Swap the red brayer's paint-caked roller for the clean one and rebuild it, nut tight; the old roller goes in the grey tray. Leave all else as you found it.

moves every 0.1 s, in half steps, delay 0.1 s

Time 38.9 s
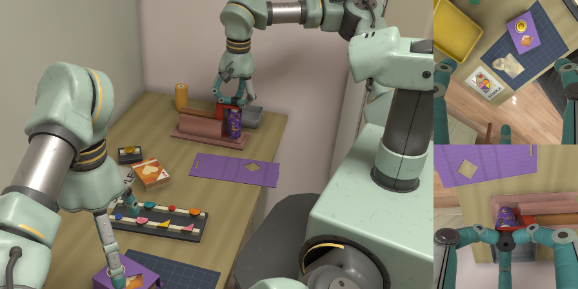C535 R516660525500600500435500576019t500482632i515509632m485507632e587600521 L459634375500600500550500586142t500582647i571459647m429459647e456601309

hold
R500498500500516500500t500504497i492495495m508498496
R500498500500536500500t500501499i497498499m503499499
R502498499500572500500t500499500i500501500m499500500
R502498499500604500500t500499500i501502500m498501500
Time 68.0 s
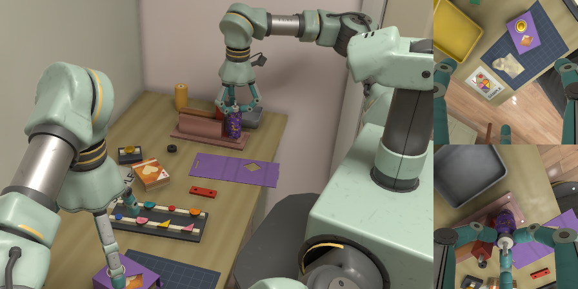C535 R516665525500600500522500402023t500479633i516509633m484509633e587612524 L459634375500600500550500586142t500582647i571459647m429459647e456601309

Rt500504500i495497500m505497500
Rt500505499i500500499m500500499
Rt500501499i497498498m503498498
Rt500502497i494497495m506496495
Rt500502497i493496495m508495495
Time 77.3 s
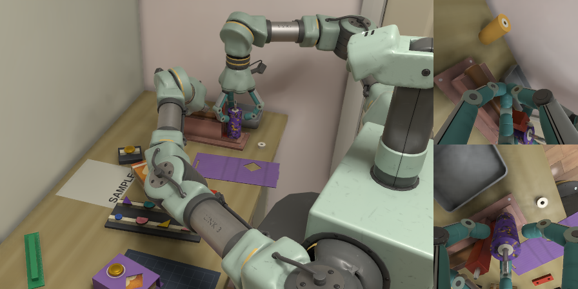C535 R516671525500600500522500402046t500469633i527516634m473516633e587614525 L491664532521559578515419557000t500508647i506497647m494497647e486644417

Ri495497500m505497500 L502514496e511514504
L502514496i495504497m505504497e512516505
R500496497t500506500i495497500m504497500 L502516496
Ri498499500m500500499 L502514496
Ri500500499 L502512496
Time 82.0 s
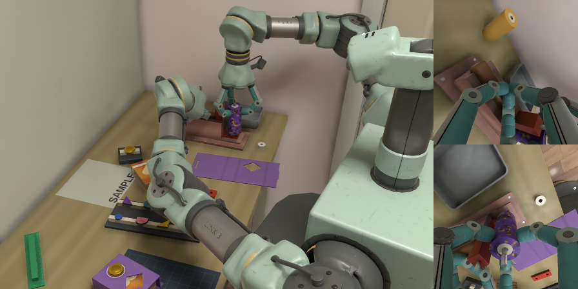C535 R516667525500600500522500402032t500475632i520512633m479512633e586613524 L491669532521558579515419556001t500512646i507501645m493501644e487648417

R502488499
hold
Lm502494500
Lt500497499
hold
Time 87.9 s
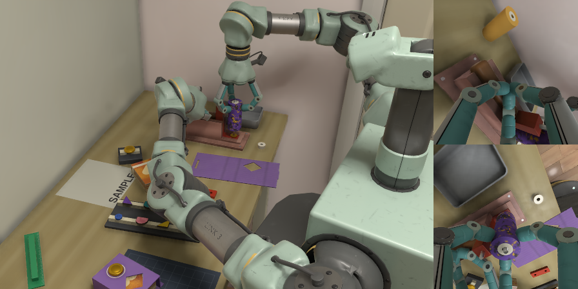C535 R516664525500600500522500402032t500475632i520512633m479511633e586611524 L492669532521558579515419556002t500513645i507502644m494502643e486649417

R500424497
R500420497
R500416497
R500416497
R502416499 L500506497
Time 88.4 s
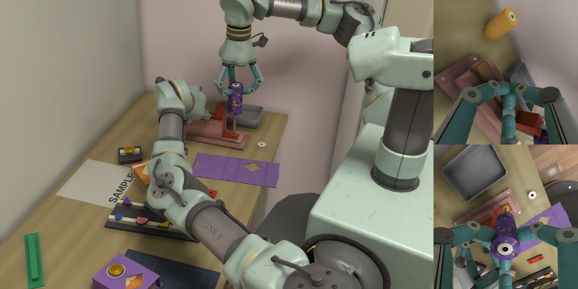C535 R516650525500600500522500402032t500475632i520512633m479511633e585604522 L492669532521558579515419556003t500513646i507502644m494502643e486649417

R501416502500502500500 L502494496
R504426517500510500500 L502466496494498502500
R507446542500520500500 L502428496493500504500i497496500
R511476562500530500500 L500394484493500504500t500497500
R515490575500538500500 L495380464490500504500t500492497i490504494m509503495
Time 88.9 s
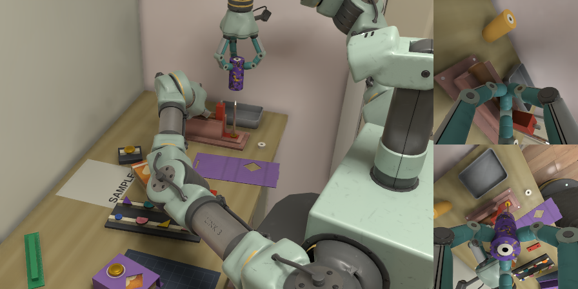C535 R516634528499600500517500401032t500475632i520512633m479511632e584595518 L491665532521560577516420558001t500511645i506497645m493496645e487644418

R516502579502544499500 L489396433487500503500t500502502i502498502m496496502
R513508579502548499500 L481424402487500503500t500502502m496496502
R511524573502548499500 L476454378484500503500
R508540564502548499500 L471472366484500503500t500499500i499500500m499499501
R508556549500546500500 L472480365484500503500t500497500i498501500
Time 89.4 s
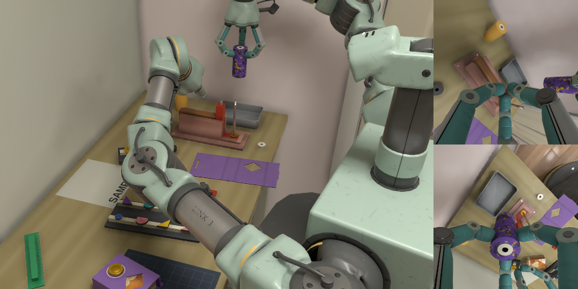C535 R519635545500600500485500401032t500475632i520512633m479511632e582596519 L489646518519567571518426565006t500511646i508495647m490493646e475632410

R509570532500548500500 L474484364484502503500t500497500m497499500
R507578518500548500500 L474484364483502504500t500497500i498501500e436488415
R504580505502548499500 L474482364483502504500t500499500i500501499m500501499
R502580499502546499500 L472482365483500504500t500495496i493505494m509506495
R502582496500546500500 L472482365484500503500t500497500i499502500m502502500
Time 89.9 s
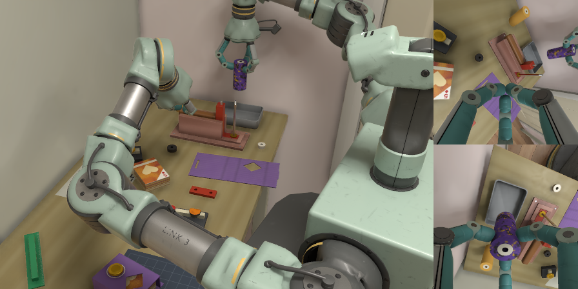C535 R520651553500600500451500413032t500475632i520512633m479511632e582605522 L482642489516576563520435573004t500508647i506495647m488492647e459629390

R502580496501542502500 L471484363484500503500m501501501
R503578497501536502500 L472484365484502503500m501500502
R500564497501524502500 L472484365484502503500m503502500
R502548496500514500500m513494493 L472484365484500503500m504502500
R500534497 L472482365483500504500i498502499m504503500
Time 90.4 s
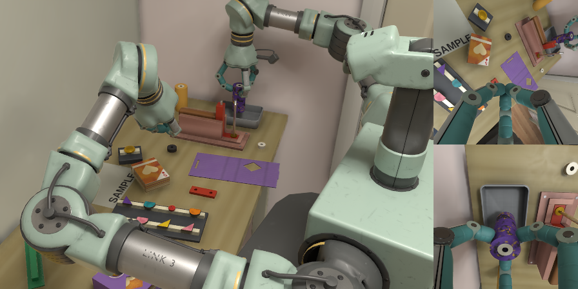C535 R520668553500600500428500431032t500475632i520512633m479511632e585616525 L476639460514583554522444580001t500507648i507495648m492495647e449623369

R502526496 L472482365483500504500t500495497i495504496m504503497e485476404
R502516496e494504500 L474482366483502504500t500494497i494505496m505503497e490478403
L474484366484502503500e495480403
L474484366484500503500e500480399
L472484368484500503500
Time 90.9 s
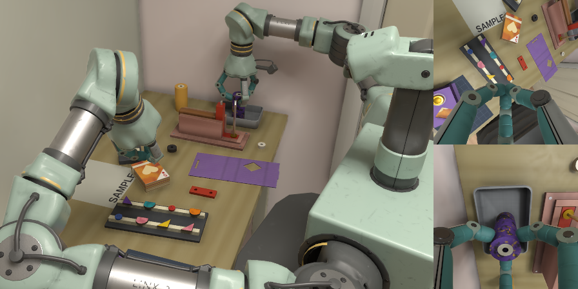C535 R520674553500600500426500432032t500475631i520512633m480512632e585618526 L470636431511589544523455586000t500506647i506496647m493496647e446618347

L472484368484500503500t500495498i495504497
L472484368483500504500
L474484366483500504500
L474484366484500503500
L473484372486500502500t500496497i495504497
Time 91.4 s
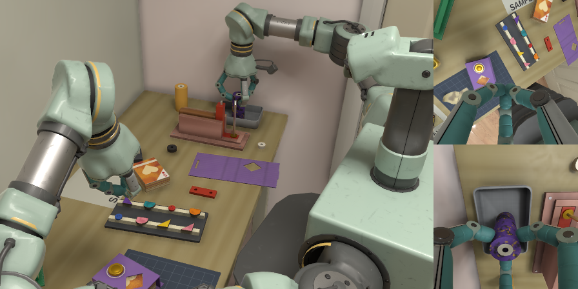C535 R520674553500600500426500432032t500475631i520512633m480512632e585618526 L463633403508594533524466591000t500506647i506495647m493495647e449613323

L475486381489500502500
L480488401491500502500
L487490427
L493492456496500501500
Li495503497
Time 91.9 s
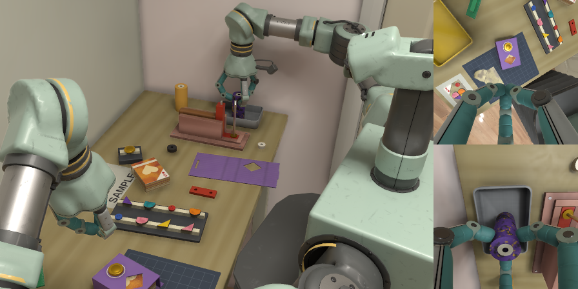C535 R520674553500600500426500432032t500475631i520512633m480512632e585618526 L458631378507596526525473593000t500507647i506495647m493496647e456611303

L499498493
Lt500496498
hold
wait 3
L503498503
hold
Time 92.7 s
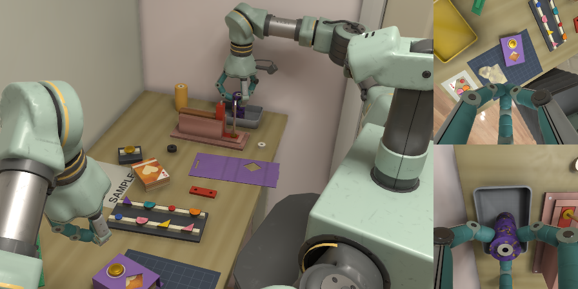C535 R520674553500600500426500432032t500475631i520512633m480512632e585618526 L458631376507597525525474593000t500507647i506495647m493496647e457610301

L501500502i496503497
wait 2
L502498499
R502500499t500506496i491495495m509494495
Rt500502499i497498499m503498499
R502498499t500499500i500501500m500501500
Rt500498500i501501500m499501500
R502496499t500497500i502502500m498502500
R502488499t500496500i503502500m497502500
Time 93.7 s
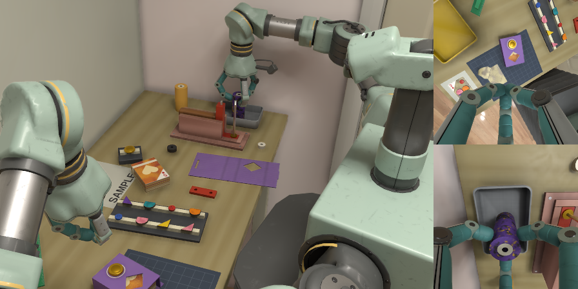C535 R520674553500600500426500432036t500473632i522512633m478513632e585618526 L458631377507597525525474593000t500507647i506495647m493496647e457610302

R502474499t500493504i512507507m488507507
R502446499t500491509i512507509m488507509
R500422497t500492509m491505508
R500404497i503502503
R494402500
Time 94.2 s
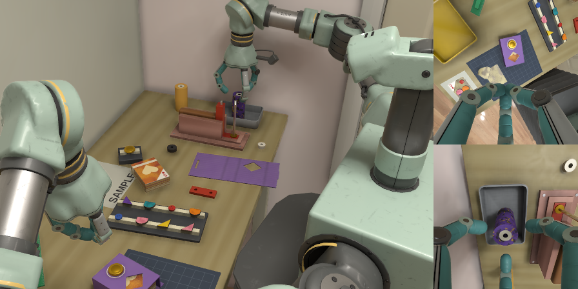C535 R519665553500600500426500432062t500462640i535520641m466520641e585615525 L458631377507597525525474593000t500507647i506495647m493496647e457610302

R476420505501498502500
R449442515504496502500
R420468524511492504500t500498500
R399486530520488504500
R387496532524484506500t500499500
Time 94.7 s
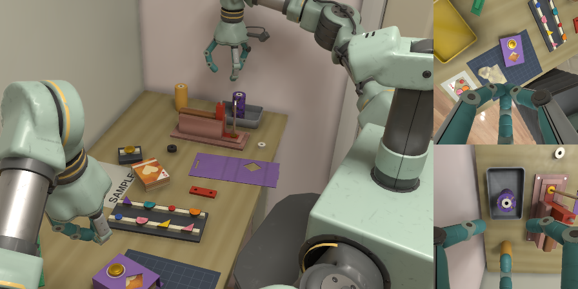C535 R510652556498600504428501430064t500460642i535520642m465520642e574606521 L458631377507597525525474593000t500507647i506495647m493496647e457610302

R386498533524482506500
R397498531521484508500
R412498527518486508500
R423502525517488507500
R431518521518486508500
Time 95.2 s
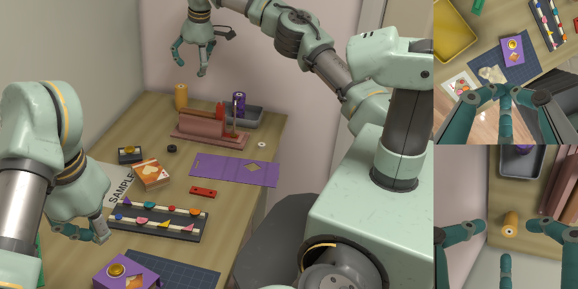C535 R487651564493598518437509423064t500460642i535520642m465520642e550607513 L457631376507597525525474593000t500507647i506495647m493496647e457610302

R441538517521484508500
R461546513521486508500
R482542507515488508500
R498524501509492508500
hold
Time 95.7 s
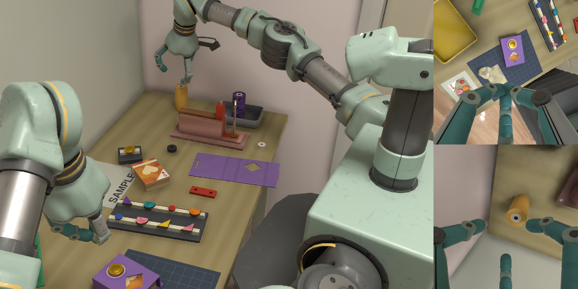C535 R476659568485595529444516419064t500460642i535520642m465520642e542613510 L457631376507597525525474593000t500507647i506495647m493496647e457610302

hold
Lt500497498
hold
hold
Lt500496498
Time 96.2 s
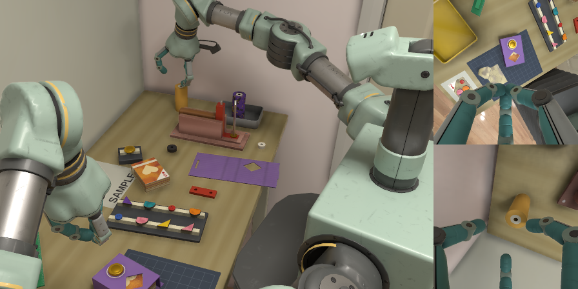C535 R476660567483594530445516418064t500460642i535520642m465520642e546614513 L457631376507597525525474593000t500507646i506495647m493496647e457610302

R506498498
R509498498
hold
hold
hold
R505508493t500501499i498499497m502499497
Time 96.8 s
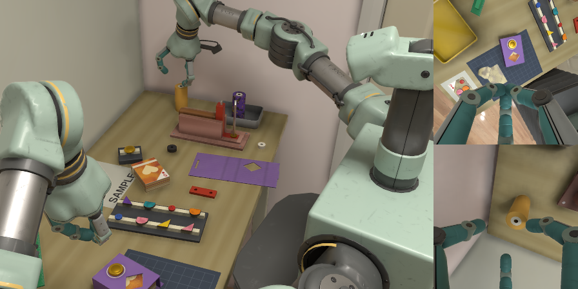C535 R477660568483594530445516418064t500460642i535520642m465520642e547614513 L458631376507597525525474593000t500507646i506495647m493496647e457610302

R506522492502502499500t500504496i497499497m503498497
R506536492t500509497i490494497m510494497
R506544495t500501499i498499497m502499497
R506546498t500503499i497498499m503498499
R506548498t500509497i488493494m512493494
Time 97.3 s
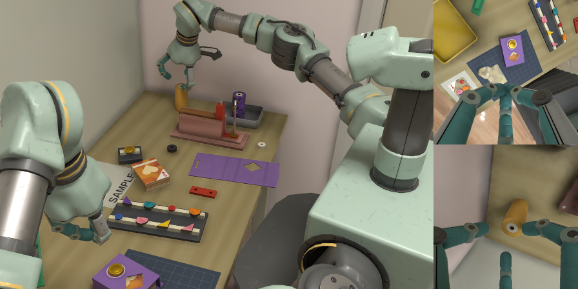C535 R477665567484594531444517419050t500466639i528516638m472516639e549616515 L457631376507597525525474593000t500507646i506495647m493496647e457610302

R503542497t500499498i502501499m498501499
R503536497t500502499i496498497m504498497
Rt500494500i509505502m491505501
R504508499m494503501
R503500497
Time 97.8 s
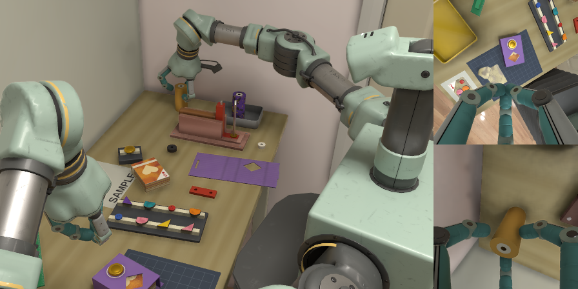C535 R477674567484594531444517419044t500468637i525515635m475515635e550621516 L457631376507597525525474593000t500507646i506495647m493496647e457610302

Ri502501501
hold
Rt500500499
Rt500499500
hold
R500496497
hold
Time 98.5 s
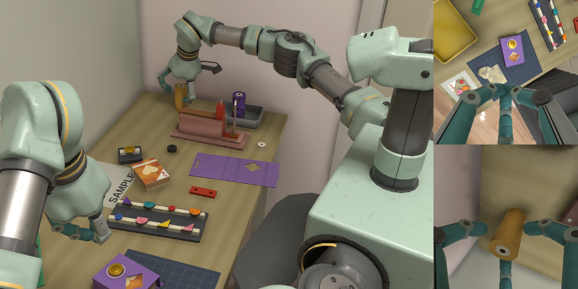C535 R477675567484594531444517419055t500464637i531518637m469518637e550621516 L457631376507597525525474593000t500507646i506495647m493496647e457610302

hold
hold
Rt500503498i497498495m504498496
Rt500506496i496498495
Rt500505496i496498496m504498496
Ri496498499m504498499
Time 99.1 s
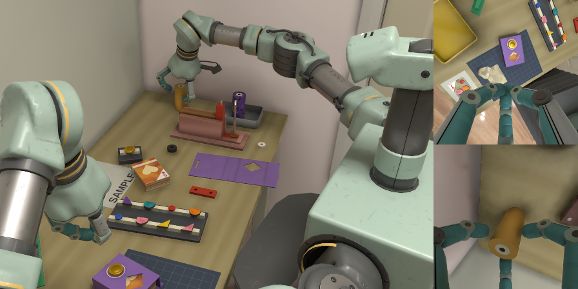C535 R477675566484594531444517419048t500468634i527516633m472516633e550621516 L457631376507597525525474593000t500507646i506495647m493496647e457610302

Ri496497500m505497500
Rt500501500i496498500
Rt500502500i496498500m504498500
Rt500503500i495498500m505497500
Rt500504500i496497500
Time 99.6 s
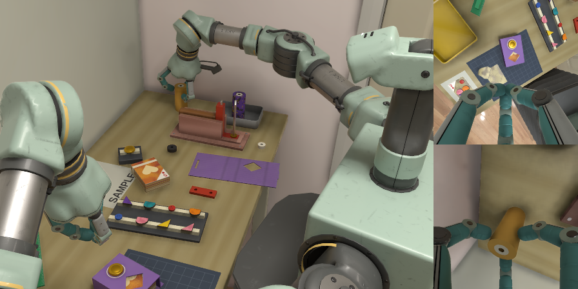C535 R477675566484594531444517419038t500471632i522513633m478513633e550621516 L457631376507597525525474593000t500507646i506495647m493496647e457610302

Rt500505500i500500499m500500499
Rt500502499i497498498m503498498
Rt500505497i491495495m509495495
Rt500508496i487493492m513492492
Rt500509496i486492492m514492492
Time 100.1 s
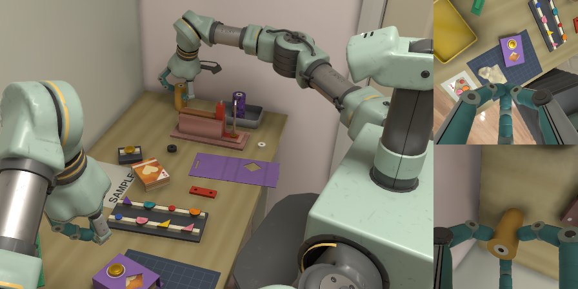C535 R477675566484594531444517419034t500474632i522512633m480512632e550621516 L457631376507597525525474593000t500507646i506495647m493496647e457610302

hold
Ri485493491m512493493
hold
hold
R503490497
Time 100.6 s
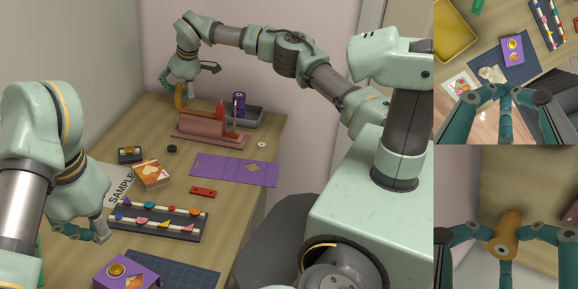C535 R477675566484594531444517419033t500474632i521512633m481511632e550621516 L457631376507597525525474593000t500507646i506495647m493496647e457610302

R503478497
R504460499500496500500
R503442497500492500500
R503416497499484498500
R503392497497476497500
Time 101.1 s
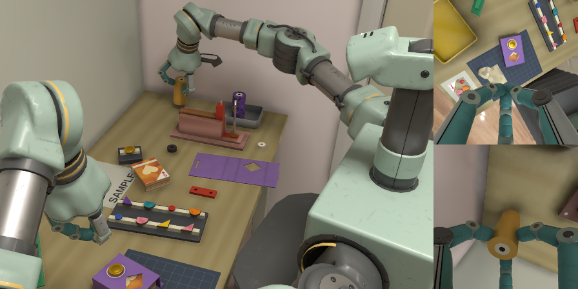C535 R477668567483594530447517417032t500474632i520512633m481511632e550618516 L457631377507597525525474593000t500507646i506495647m493496647e457610302

R506376495497470497500
R511372488497468497500
R526386469497468497500
R544406453497470497500
R562438438497470497500
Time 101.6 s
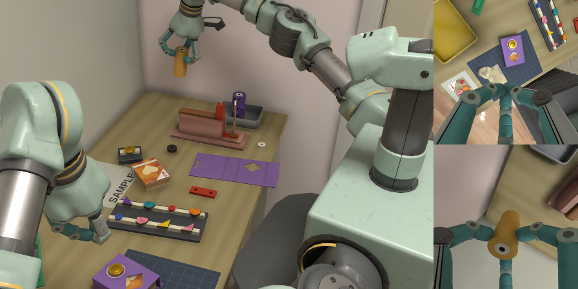C535 R479643564480595524467517407032t500474632i520512633m481511632e547605511 L457631376507597525525474593000t500507646i506495647m493496647e457610302

R576466426497470497500
R582488415497470497500
R587500408496468495500
R589504404498468494500t500508495m511493494
R590504403498466494500
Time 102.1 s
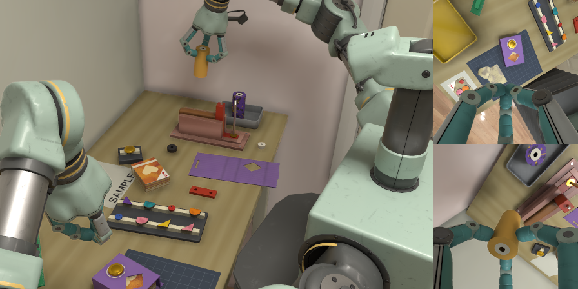C535 R495638547478596518489516402032t500474632i520512633m481511632e572600519 L458631377507597525525474593000t500507646i506495647m493496647e457610302

R589504404498466494500
R584504408498468494500
R570502423499472496500
R552502441497478497500
R532500464497484497500
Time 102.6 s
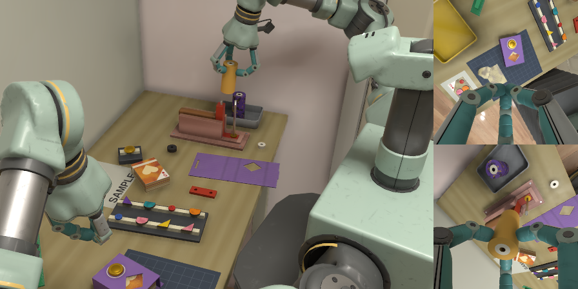C535 R512639528478597513513516402032t500474631i520512633m481511632e592603522 L458631377507597525525474593000t500507646i506495647m493496647e457610302

R517500480
hold
hold
R502496499
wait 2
R503504497496500495500
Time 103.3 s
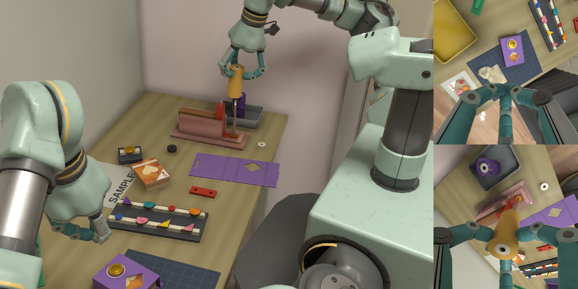C535 R515640525478597510518514403032t500474631i520512633m481511632e596604522 L458631377507597525525474593000t500507646i506495647m493496647e456610302

R503512497492500491500
R502518496
R500518497
R500516497499500498500t500508497i486494490
R503512497
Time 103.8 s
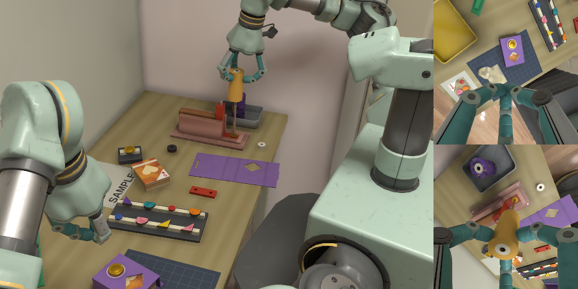C535 R515643524482598507518510402032t500474631i520512633m481511632e594604522 L457631377507597525525474593000t500507646i506495647m493496647e456610302

hold
R502502499
hold
R502498499
hold
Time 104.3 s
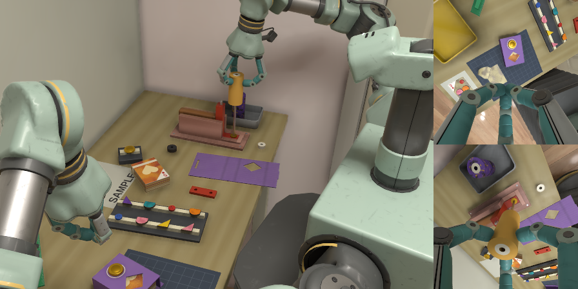C535 R515645524483598506518510402032t500474632i520512633m481511632e594605523 L458631377507597525525474593000t500507646i506495647m493496647e457610302

R503498497 Lt500495498
R502508499
R502524499
R502548499 Lt500496498
R502568499
R503594500i488493494m513493493
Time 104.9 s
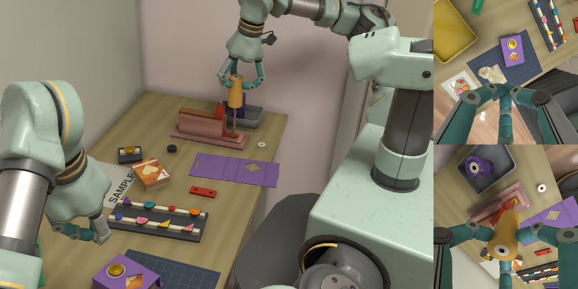C535 R515647524482598507518510402032t500474631i520512631m480511632e594607523 L458631376507597525525474593000t500507647i506495647m493496647e456610302

R500594503
R503578500
R503564497
R502546499e500516503
R500532497
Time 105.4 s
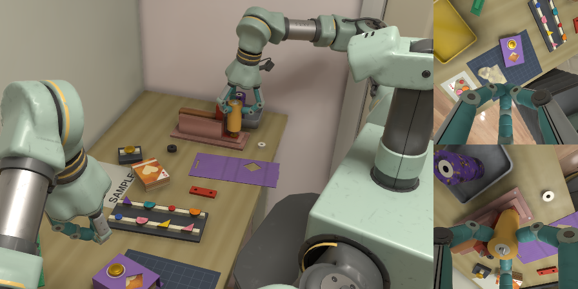C535 R516666525483598506518509402032t500474632i520512632m481511632e596616525 L458631377507597525525474593000t500507647i506495647m493496647e456610302

hold
R502504499
R502500499
hold
hold
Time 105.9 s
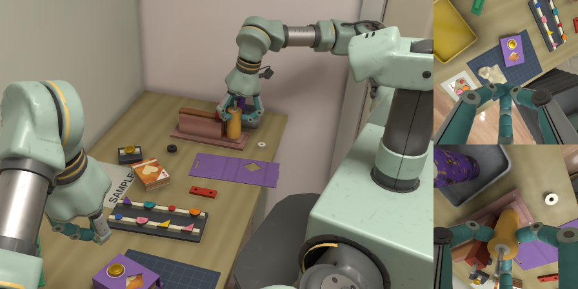C535 R515671524483598506518509402032t500474632i520511632m481511632e596617525 L458631376507597525525474593000t500507647i506495647m493496647e457610302

Rt500504498i493496497m506496497
R502498499t500501500i499500500m501500500
Rt500498500i501501500m499501500
R502496499t500497500i503502500m498501500
R502486499t500496500i503502500m497501500
R502472499t500494502i507504502m492504502
R502450499t500496502
R502432499i505503502
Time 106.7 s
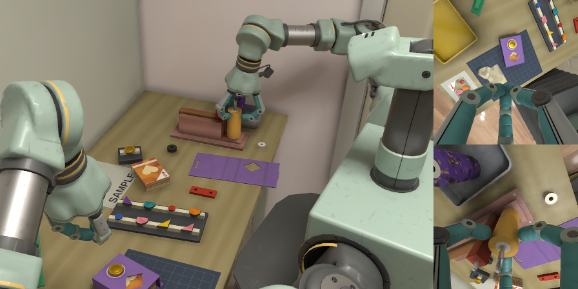C535 R515669524483598506518509402041t500469633i524514632m477514633e596616525 L458631377507597525525474593000t500507647i506495647m493496647e456610302

R503422497
R510420494
R532436485500500497500
R561460476499500496500
R585500466498498491500
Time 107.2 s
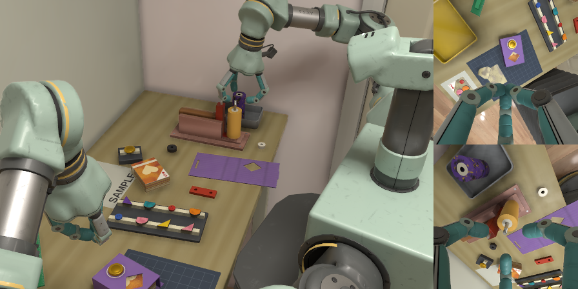C535 R517654524483598506518510402050t500467634i529517634m472516634e597610524 L457631377507597525525474593000t500507647i506495647m493496647e456610302

R593538464495498488500
R574580472495498486500
R546608483495498486500
R522620492494498484500e498536507
R507614496494498487500e484526506
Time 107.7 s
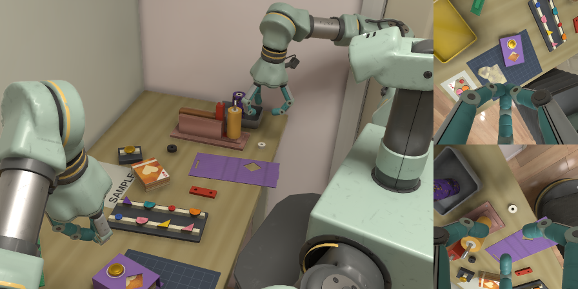C535 R533664518491599504520506402050t500467634i529517634m472516634e608617524 L458631376507597525525474593000t500507647i506495647m493496647e456610302

R503588497495500488500e478516506
R500560497496500490500e478512506
R500530497
hold
hold
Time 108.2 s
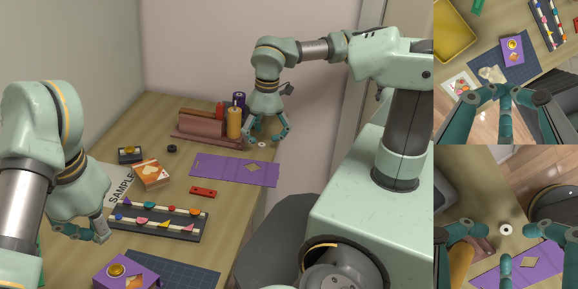C535 R534682517500600500521500402050t500467634i529517634m472516634e605621525 L458631377507597525525474593000t500507647i506495647m493496647e456610302

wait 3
R503504500t500506498i496497498m504498498
R504512502500498500500 Lt500497498
R504522502i496498499
R503526500t500501500i496498500m504498500
R503526500m503498500 Lt500496498
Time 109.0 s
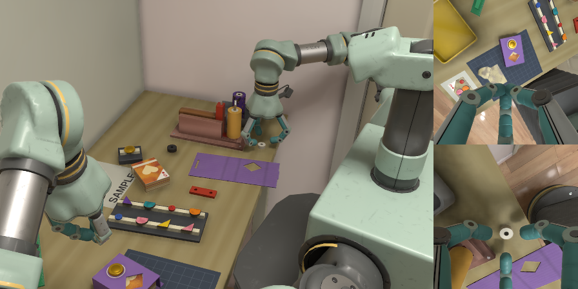C535 R534685518500600500522500402042t500472632i525514633m475515633e605622525 L458631377507597525525474593000t500507646i506495647m493496647e456610302

R502520499t500502500i499500500m500499500
R503512497t500505499i497499498m502499498
Rt500502500i499500500m501500500
Rt500502499i496497498m505497498
Rt500504497i492495496m509495496
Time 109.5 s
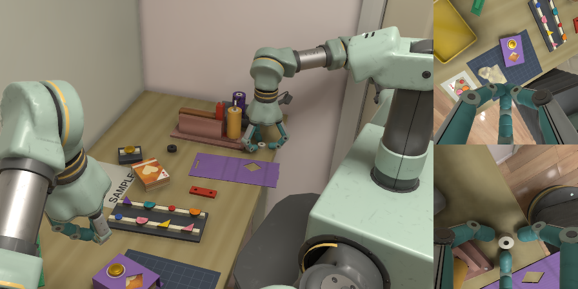C535 R534689518500600500522500402034t500475632i522513632m478513632e605623525 L458631377507597525525474593000t500507646i506495647m493496647e456610302

Rt500499501i501500501m499500501
Rt500502501i499499502m501500502
Rt500502502i499499503m501499503
Rt500504501
Rt500505500i496498500m504497500
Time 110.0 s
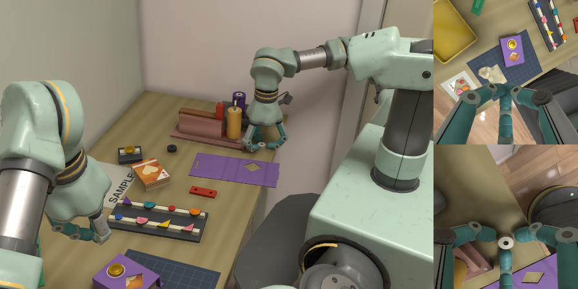C535 R534689518500600500522500402027t500478632i518510633m482511632e605623525 L458631377507597525525474593000t500507646i506495647m493496647e456610302

Rt500505500i495497500m505497500
Rt500504500i495497500
Rt500499500i499500500m501500500
Rt500501498i497499497m503499497
Rt500503497i494497495m506497495
